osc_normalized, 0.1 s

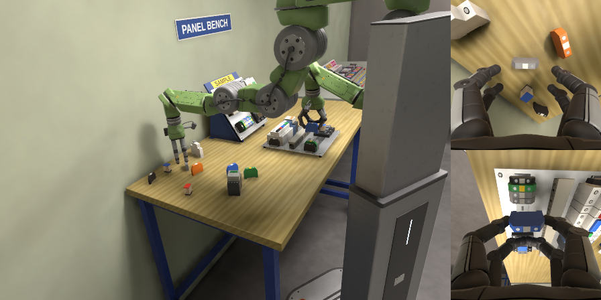R 380 -120 120, 11 -16 -98, 84 54 1, 48, tips 19 -30 146, 18 34 146, -18 4 138, -18 -5 138. L 570 457 71, 0 0 -100, -98 21 0, 84, tips 19 50 147, 18 -50 147, -18 -50 147, -18 49 147. Base. Camera -576 737 614, 83 -36 -42, -44 -89 -10

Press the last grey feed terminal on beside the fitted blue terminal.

[-0.009, -0.010, -0.024, 0.000, 0.000, 0.000, 0.46, 0.000, 0.000, 0.000, 0.000, 0.000, 0.000, 0.000, 0.000, 0.000, 0.000, 0.000, 0.000, 0.000, 0.000, 0.000, 0.000, 0.000, 0.000, -0.34, 0.000, 0.000, 0.000, 0.000, 0.000, 0.000, 0.000, 0.000, 0.000, 0.000, 0.000, 0.000, 0.000, 0.000, 0.000]
